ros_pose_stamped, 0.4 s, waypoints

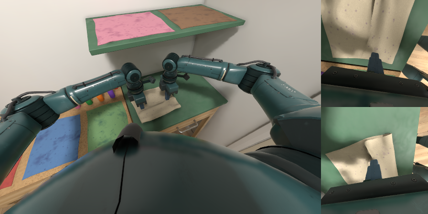R 478 -142 849, -4 4 -100, -98 -18 3, 0. L 449 5 848, -3 -5 -100, -98 -17 4, 0. Base. Head -13 54. Camera 100 -17 1308, 57 -13 -81, -22 -97 0
right_pose: {position: {x: 0.4780, y: -0.1421, z: 0.8495}, orientation: {x: -0.766, y: 0.642, z: 0.027, w: 0.003}}
right_gripper: {position: 0.0000}
left_pose: {position: {x: 0.4488, y: 0.0048, z: 0.8482}, orientation: {x: 0.765, y: -0.643, z: 0.005, w: 0.029}}
left_gripper: {position: 0.0000}
base: {forward: 0.0000, left: 0.0000, turn_left: 0.000}
head: {pan: -0.226, tilt: 0.945}

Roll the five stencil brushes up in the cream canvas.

right_pose: {position: {x: 0.4686, y: -0.1225, z: 0.8486}, orientation: {x: -0.767, y: 0.642, z: 0.017, w: 0.013}}
left_pose: {position: {x: 0.4444, y: -0.0083, z: 0.8475}, orientation: {x: 0.765, y: -0.643, z: 0.017, w: 0.016}}
left_gripper: {position: 0.0004}
